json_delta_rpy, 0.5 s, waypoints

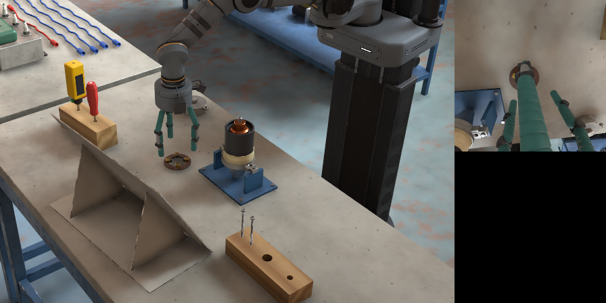R 673 -152 856, -1 0 -100, 53 -85 0, 92. Base. Camera 1743 1045 1953, -60 -56 -57, -69 72 2

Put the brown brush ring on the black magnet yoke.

{"arm": {"position": {"x": 4.6, "y": 10.8, "z": -11.6}, "rotation": {"roll": 0.1, "pitch": -0.4, "yaw": 0.0}}}
